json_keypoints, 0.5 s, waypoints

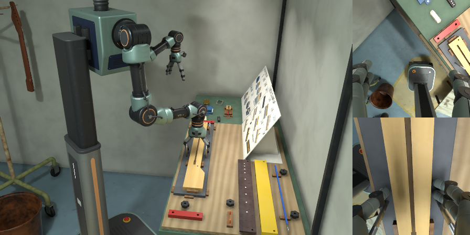R 387 -263 48, -1 -1 -100, 69 -73 1, 73, tips 0 -46 145, 12 45 147, -12 45 147. L 594 182 304, 0 0 -100, 0 -100 0, 126, tips 0 75 145, 12 -74 147, -12 -74 147. Base. Camera -605 -1371 936, 55 72 -42, 79 -61 0
{"right": {"points": [387.6, -260.8, 168.1, 354.6, -228.6, 47.9, 418.9, -296.4, 48.4], "thumb": [0.0, -45.7, 145.2], "index": [11.5, 44.9, 146.5], "middle": [-11.5, 44.8, 146.6]}, "left": {"points": [593.6, 181.5, 424.4, 593.5, 108.5, 304.4, 593.8, 254.6, 304.4], "thumb": [0.0, 75.1, 145.4], "index": [11.5, -74.1, 146.5], "middle": [-11.5, -74.1, 146.5]}, "base": [0.0, 0.0, 0.000]}

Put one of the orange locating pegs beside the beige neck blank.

{"right": {"points": [387.1, -262.2, 263.5, 354.7, -228.4, 143.4, 419.3, -296.6, 143.6], "thumb": [0.0, -46.2, 145.2], "index": [11.5, 45.4, 146.5], "middle": [-11.5, 45.0, 146.7]}, "left": {"points": [594.0, 181.4, 424.3, 593.7, 108.4, 304.3, 594.0, 254.5, 304.3]}, "base": [0.1, 0.0, 0.001]}
